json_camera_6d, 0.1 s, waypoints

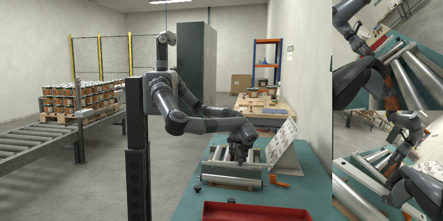R 386 270 1430, -2 97 25, 18 -25 95, 17, tips 17 29 123, 25 62 125, 6 62 124, -14 43 56. L 397 246 1639, 1 99 14, 24 -14 96, 34, tips 17 -21 124, 26 -72 125, 6 -72 124, -13 -40 66. Base. Camera 666, -1 -98 -19
{"right": {"position": [0.386, 0.270, 1.430], "rotation": [-0.984, -0.063, 0.167, 0.178, -0.247, 0.953], "gripper": 0.017, "thumb": [0.017, 0.029, 0.123], "index": [0.025, 0.062, 0.125], "middle": [0.006, 0.062, 0.124], "ring": [-0.014, 0.043, 0.056]}, "left": {"position": [0.397, 0.246, 1.639], "rotation": [-0.972, -0.028, 0.235, 0.236, -0.140, 0.961], "gripper": 0.034, "thumb": [0.017, -0.021, 0.124], "index": [0.026, -0.072, 0.125], "middle": [0.006, -0.072, 0.124], "ring": [-0.013, -0.040, 0.066]}, "base": [0.000, 0.000, 0.000]}

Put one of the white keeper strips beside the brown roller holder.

{"right": {"position": [0.377, 0.299, 1.384], "rotation": [-0.974, -0.065, 0.215, 0.225, -0.238, 0.945], "gripper": 0.002, "thumb": [0.020, 0.049, 0.117], "index": [0.024, 0.052, 0.122], "middle": [0.006, 0.055, 0.122], "ring": [-0.013, 0.042, 0.057]}, "left": {"position": [0.377, 0.255, 1.590], "rotation": [-0.971, -0.025, 0.238, 0.239, -0.136, 0.961], "gripper": 0.034, "thumb": [0.017, -0.021, 0.124], "index": [0.025, -0.072, 0.125], "middle": [0.006, -0.072, 0.124], "ring": [-0.013, -0.040, 0.066]}, "base": [0.000, 0.000, -0.001]}
